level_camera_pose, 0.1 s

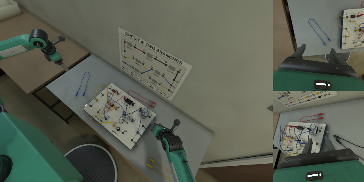R 167 763 252, -16 71 68, 90 40 -19, 45. L -430 642 588, 14 98 11, 61 0 -79, 90. Base. Camera 898, 5 84 53, 100 -6 0
R542691313484571568590540481045 L393661397514598511561500421090 B500500500

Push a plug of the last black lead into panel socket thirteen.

R547697310493565576598520492045
